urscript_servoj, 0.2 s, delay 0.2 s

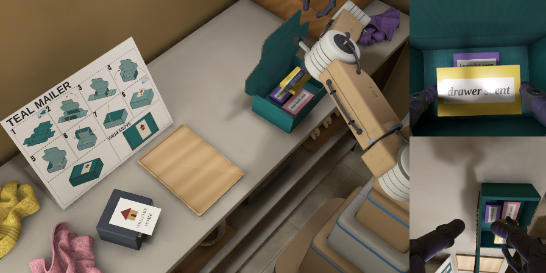R joints 114 7 -128 41 -66 57 -48, 540 -174 226, 3 34 -94, -100 -2 -4, 29, tips 0 -23 146, 0 22 146. L joints 103 -17 -109 69 -73 -1 -91, 456 -12 104, 34 1 -94, 5 -100 0, 88, tips 0 54 146, 0 -51 147. Torso joints 536. Base. Camera 6 889 1150, 39 -43 -81, -73 -69 1
servoj([1.9984, 0.1150, -2.2398, 0.7187, -1.1534, 0.9935, -0.8393]) # right
rq_move(196) # right
set_thumb([0.000, -0.023, 0.146]) # right
set_index([0.000, 0.022, 0.146]) # right
servoj([1.7995, -0.2884, -1.8967, 1.1972, -1.2698, -0.0178, -1.5887]) # left
rq_move(76) # left
set_thumb([0.000, 0.054, 0.146]) # left
set_index([0.000, -0.051, 0.147]) # left
set_torso([0.536])
set_base([0.000, 0.000, 0.0000])

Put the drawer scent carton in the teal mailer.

servoj([1.9917, 0.1171, -2.2337, 0.7202, -1.1528, 0.9851, -0.8396]) # right
rq_move(195) # right
set_index([0.000, 0.023, 0.146]) # right
servoj([1.6601, -0.2968, -1.9253, 1.1246, -1.2272, -0.1228, -1.6452]) # left
rq_move(107) # left
set_thumb([0.000, 0.040, 0.146]) # left
set_index([0.000, -0.028, 0.145]) # left
set_torso([0.538])
